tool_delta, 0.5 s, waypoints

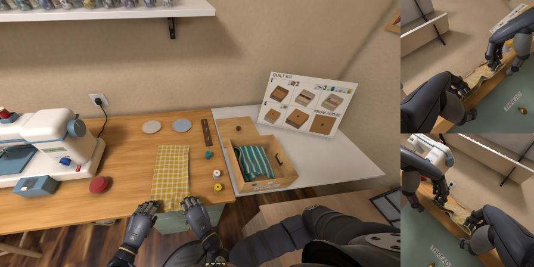R -57 659 184, -37 72 59, -38 -70 61, 26, tips 16 28 124, 21 69 126, 4 69 126, -13 66 122, -27 68 110. L -178 662 169, 19 72 67, -20 69 -69, 39, tips 15 -20 124, 21 -74 125, 4 -74 126, -13 -70 122, -28 -72 109. Base. Head -8 48. Camera 657, 0 74 67, 100 0 0

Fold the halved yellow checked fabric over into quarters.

R504501495501500500479t500515496i500486498m500492499r500492500l500491499 L504499494500500500482t500492500i500509500m501511499r500508499l500510500 B500500500
